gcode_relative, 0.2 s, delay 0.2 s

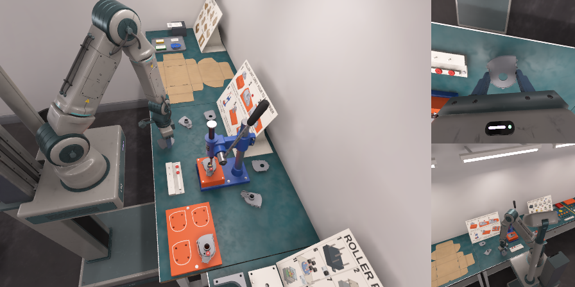R 346 203 54, 0 0 -100, -24 97 0, 57. Camera 397 -526 888, 16 62 -77, 98 -22 2

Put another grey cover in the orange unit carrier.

G91 G1 X5.3 Y-51.3 Z19.0 A0.1 B0.4 C-9.3 S47.1
